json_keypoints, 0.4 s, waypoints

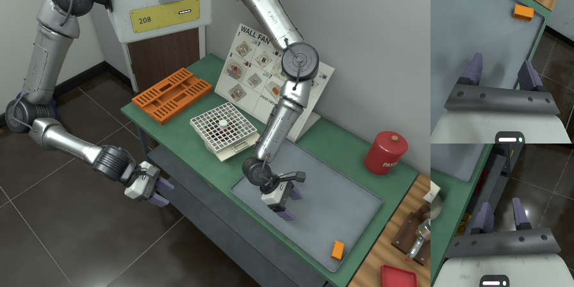R 485 -168 168, 45 62 -64, 81 -58 1, 38. L 623 188 75, 58 50 -64, 66 -75 1, 69. Base. Camera 959 -219 958, -58 25 -77, 40 92 0
{"right": {"points": [430.4, -242.8, 245.0, 461.0, -151.4, 167.8, 508.2, -185.4, 168.1]}, "left": {"points": [553.8, 128.4, 152.6, 652.6, 154.6, 75.4, 594.0, 222.0, 74.9]}, "base": [0.0, 0.0, 0.000]}

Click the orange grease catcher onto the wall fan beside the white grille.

{"right": {"points": [430.5, -242.7, 245.0, 461.0, -151.3, 167.7, 508.2, -185.3, 168.1]}, "left": {"points": [553.5, 128.5, 152.4, 652.3, 154.7, 75.3, 593.7, 222.1, 74.8]}, "base": [42.9, 18.4, 0.000]}
